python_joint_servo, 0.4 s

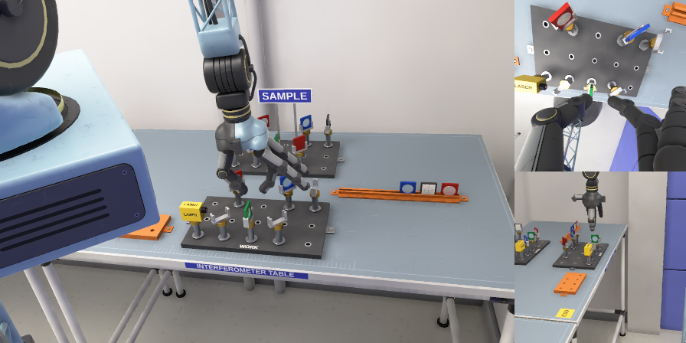R joints -49 60 -4 116 -10 3 89, 455 370 166, 7 -3 -100, 85 -53 7, 26, tips 0 -26 176, 30 120 161, 0 23 178, -30 121 160. Torso joints 923. Base. Camera 131 -454 737, 33 79 -52, 90 -43 -10
arm.servo_j([-0.850, 1.043, -0.070, 2.019, -0.174, 0.053, 1.548])
arm.gripper.move(0.026)
arm.move_thumb(0.000, -0.026, 0.176)
arm.move_index(0.030, 0.120, 0.161)
arm.move_middle(0.000, 0.023, 0.178)
arm.move_ring(-0.030, 0.121, 0.160)
torso.move(0.923)
base.move(0.000, 0.000, 0.000)

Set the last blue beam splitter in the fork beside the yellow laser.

arm.servo_j([-0.646, 1.068, 0.018, 1.881, -0.458, 0.155, 1.356])
arm.move_index(0.030, 0.126, 0.156)
arm.move_middle(0.000, 0.024, 0.178)
arm.move_ring(-0.030, 0.126, 0.156)
torso.move(0.921)
